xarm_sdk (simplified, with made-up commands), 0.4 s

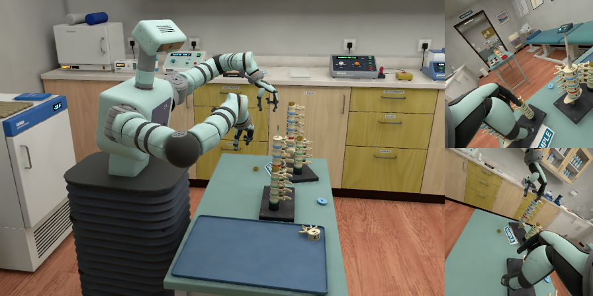R 427 -25 220, -22 13 -97, 50 87 1, 31, tips 13 9 105, 12 69 105, 5 37 62. L 484 210 286, 0 -26 -97, -100 0 0, 25, tips 12 -14 104, 13 -66 105, 6 -36 62. Base. Camera 665 -1331 724, -21 91 -36, 97 22 -1
right.set_servo_cartesian([427.3, -24.7, 219.5, 179.7, -14.6, 150.4])
right.set_gripper_position(328)
right.move_thumb(12.8, 9.4, 104.6)
right.move_index(12.5, 69.4, 105.4)
right.move_middle(5.1, 36.9, 62.1)
left.set_servo_cartesian([484.3, 209.6, 285.9, -179.8, -15.2, -90.3])
left.set_gripper_position(263)
left.move_thumb(12.4, -13.5, 104.5)
left.move_index(12.9, -65.8, 105.0)
left.move_middle(5.7, -36.5, 61.9)
base.move(0.0, 0.0, 0.0)

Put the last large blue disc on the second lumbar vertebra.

right.set_servo_cartesian([424.6, -31.7, 205.7, 180.0, -15.2, 150.1])
right.set_gripper_position(329)
right.move_thumb(12.9, 8.7, 104.6)
right.move_index(12.5, 69.9, 105.4)
right.move_middle(5.1, 36.5, 61.4)
left.set_servo_cartesian([484.3, 209.9, 285.8, -179.8, -15.1, -90.3])
left.set_gripper_position(265)
left.move_thumb(12.5, -13.3, 104.5)
left.move_index(12.9, -65.9, 105.0)
left.move_middle(5.7, -36.5, 61.2)
